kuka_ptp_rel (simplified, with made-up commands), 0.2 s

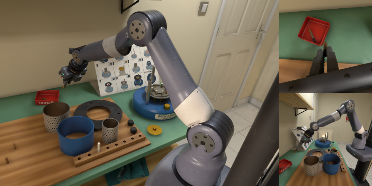R joints -3 52 64 -3 27 6, 751 35 146, 60 1 -80, 0 -100 -1, 9. Torso joints 497. Base. Camera -44 524 650, 51 -69 -51, -77 -64 10

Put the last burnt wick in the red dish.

PTP_REL {A1 0.79, A2 4.59, A3 -4.19, A4 11.34, A5 -2.17, A6 -16.79}
GRIP(6.8)
